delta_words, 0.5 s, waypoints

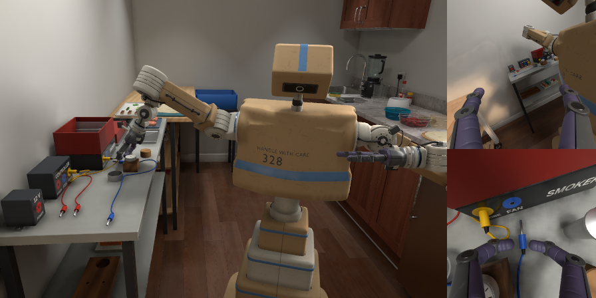R -414 500 1246, -51 86 2, 22 10 97, 21, tips 0 -19 130, 0 19 130. L 355 310 833, -98 7 17, 18 27 95, 126, tips 0 75 146, 0 -74 147. Base. Camera 525, 1 34 94, 100 -3 0

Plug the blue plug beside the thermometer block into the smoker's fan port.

R left 1 down 20 away 1t500500500i500500501 L right 0 B500500500
